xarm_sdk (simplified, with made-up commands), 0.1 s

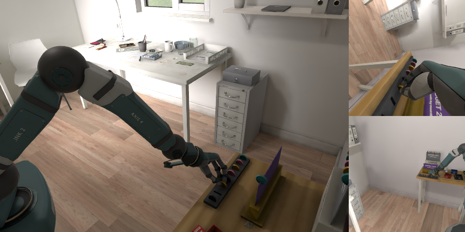R 635 -222 34, 15 -53 -84, 96 28 0, 2, tips 15 39 124, 21 56 125, 4 56 125. Base. Camera 193 -616 659, 48 70 -52, 80 -59 -5
arm.set_servo_cartesian([635.2, -222.5, 34.0, -179.9, 33.3, 106.4])
arm.set_gripper_position(14)
arm.move_thumb(15.3, 39.1, 123.8)
arm.move_index(20.9, 55.8, 125.3)
arm.move_middle(4.4, 55.7, 125.2)
base.move(0.0, 0.0, 0.0)

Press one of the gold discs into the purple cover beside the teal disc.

arm.set_servo_cartesian([635.2, -223.0, 45.7, -179.9, 33.4, 106.3])
arm.set_gripper_position(0)
arm.move_thumb(16.2, 47.5, 120.7)
arm.move_index(20.1, 48.9, 122.3)
arm.move_middle(4.5, 50.7, 123.2)
